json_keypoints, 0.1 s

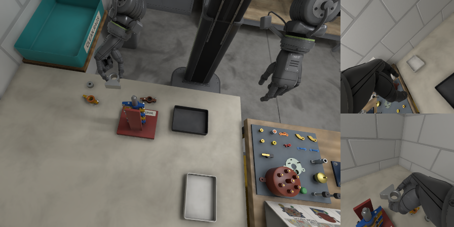R 528 -425 286, 49 26 -83, 48 -88 1, 15, tips 12 20 104, 12 58 105, 5 37 53, -8 36 47, -18 35 43. L 543 1 360, 0 0 -100, -100 0 0, 26, tips 12 -13 105, 13 -65 105, 5 -37 62, -9 -34 56, -18 -33 50. Base. Camera 823 -266 748, -40 5 -91, -11 99 11
{"right": {"points": [469.0, -455.9, 385.8, 519.3, -409.2, 285.8, 536.2, -440.4, 286.0], "thumb": [12.0, 19.6, 104.2], "index": [12.2, 57.8, 105.0], "middle": [5.1, 37.4, 52.7], "ring": [-8.3, 35.6, 47.2], "little": [-18.3, 35.3, 43.1]}, "left": {"points": [542.5, 0.6, 480.1, 519.9, 0.5, 360.1, 565.4, 0.8, 360.1], "thumb": [12.2, -12.9, 104.5], "index": [12.9, -65.3, 105.2], "middle": [5.2, -36.8, 62.3], "ring": [-8.5, -34.0, 55.6], "little": [-18.0, -33.0, 49.8]}, "base": [0.0, 0.0, 0.000]}

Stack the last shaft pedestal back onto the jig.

{"right": {"points": [492.3, -406.9, 385.6, 548.4, -366.8, 286.9, 557.6, -384.6, 287.0], "thumb": [14.2, 39.9, 98.4], "index": [14.8, 38.8, 99.1], "ring": [-8.4, 35.7, 47.0], "little": [-18.1, 35.3, 43.1]}, "left": {"points": [543.4, 0.7, 479.8, 520.5, 0.6, 359.8, 566.1, 0.8, 359.8], "index": [12.9, -65.4, 105.2], "middle": [5.2, -36.8, 61.6], "ring": [-8.6, -33.8, 54.9], "little": [-17.7, -33.1, 49.8]}}
